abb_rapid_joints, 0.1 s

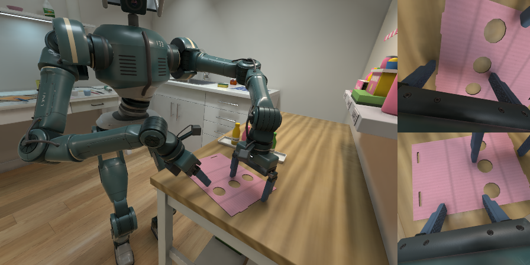R joints 33 20 -47 99 -123 72 -41, 446 23 24, 12 62 -78, 99 -3 13, 74. L joints 86 20 -108 64 -83 72 -48, 553 129 18, -5 -1 -100, -100 2 5, 110. Torso joints 359. Base. Camera 795 -276 351, -72 59 -37, 61 79 7
T_ROB_R: MoveAbsJ [33.4,20.2,-47.4,99.4,-122.7,72.0,-40.9], vmax, fine, tool0;
T_ROB_R: g_MoveTo 74.0;
T_ROB_L: MoveAbsJ [85.5,19.7,-108.0,64.3,-82.8,72.3,-47.7], vmax, fine, tool0;
T_ROB_L: g_MoveTo 110.0;
Set_torso [358.6];
Set_base [0.0,0.0,0.0];

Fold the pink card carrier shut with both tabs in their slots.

T_ROB_R: MoveAbsJ [32.4,20.5,-48.1,99.6,-124.9,69.9,-41.7], vmax, fine, tool0;
T_ROB_L: MoveAbsJ [84.9,19.7,-108.2,64.2,-83.1,71.7,-47.7], vmax, fine, tool0;
